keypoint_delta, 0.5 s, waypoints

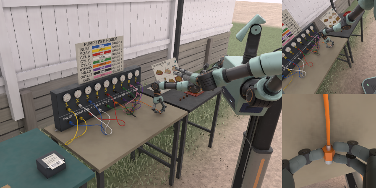R 185 963 1740, 16 97 -19, 89 -7 45, 13, tips 0 -17 129, 12 14 130, -12 13 130. L 279 428 1127, -2 34 94, 91 40 -13, 126, tips 0 102 126, 12 -103 129, -12 -103 129. Base. Camera 981, 1 42 91, 100 -3 0

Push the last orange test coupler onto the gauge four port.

R472447477538498524499500528t500509495i500492496m500492496 L500500500500500499500500499t500500500i500500500m500500500 B500500500
